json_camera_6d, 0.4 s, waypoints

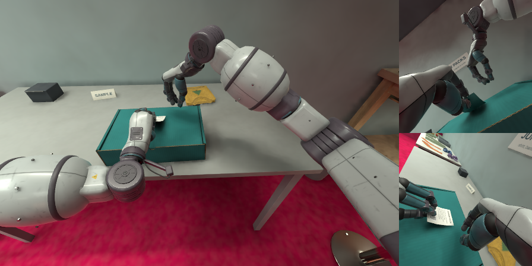R -91 -127 628, -3 73 68, -81 -41 41, 10, tips 21 43 153, 29 74 154, 6 73 154. L -177 -42 577, -7 -21 97, 5 98 21, 0, tips 22 -49 153, 29 -65 154, 6 -65 155. Base. Head -5 42. Camera 491, 0 -74 -67
{"right": {"position": [-0.091, -0.127, 0.628], "rotation": [-0.581, 0.543, -0.606, -0.813, -0.414, 0.408], "gripper": 0.010, "thumb": [0.021, 0.043, 0.153], "index": [0.029, 0.074, 0.154], "middle": [0.006, 0.073, 0.154]}, "left": {"position": [-0.177, -0.042, 0.577], "rotation": [0.996, -0.061, 0.063, 0.047, 0.976, 0.213], "gripper": 0.000, "thumb": [0.022, -0.049, 0.153], "index": [0.029, -0.065, 0.154], "middle": [0.006, -0.065, 0.155]}, "base": [0.000, 0.000, 0.000], "head": [-0.089, 0.734]}

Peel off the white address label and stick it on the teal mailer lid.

{"right": {"position": [-0.108, -0.122, 0.630], "rotation": [-0.581, 0.543, -0.606, -0.813, -0.417, 0.407], "gripper": 0.011, "thumb": [0.021, 0.043, 0.153], "index": [0.030, 0.074, 0.154], "middle": [0.006, 0.074, 0.154]}, "left": {"position": [-0.176, -0.029, 0.580], "rotation": [0.996, -0.061, 0.063, 0.046, 0.976, 0.213], "gripper": 0.000, "thumb": [0.024, -0.060, 0.149], "index": [0.029, -0.056, 0.150], "middle": [0.006, -0.062, 0.153]}, "base": [0.000, 0.000, 0.000], "head": [-0.090, 0.732]}
